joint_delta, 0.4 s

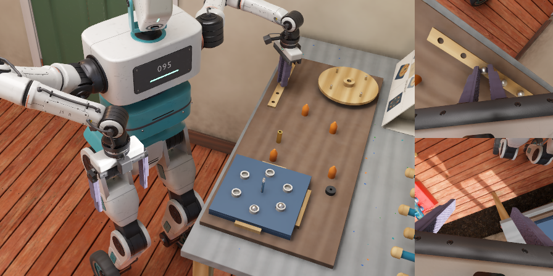R joints -22 128 28 125 120 -72 47, 350 -280 180, 0 0 -100, 0 100 0, 128. L joints 98 139 -101 123 -98 89 -122, 113 558 44, 0 -1 -100, -96 27 0, 18. Torso joints 362. Base. Camera 1240 -733 1312, -56 47 -68, 61 79 4

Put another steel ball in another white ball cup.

L493497526506516516507492 B500500500
